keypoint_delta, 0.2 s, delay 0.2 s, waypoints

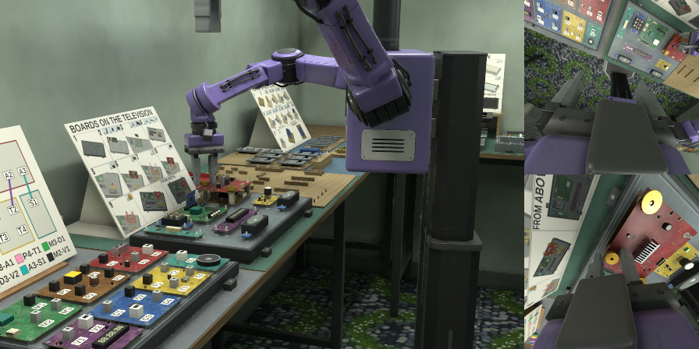R -150 380 1704, 0 100 0, 93 0 37, 33. L -106 -12 1342, 0 100 0, 13 0 99, 94. Base. Camera 1275, 0 21 98, 100 -1 0

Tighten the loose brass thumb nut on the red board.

R500500500535500469467500532 L500501500 B500500500
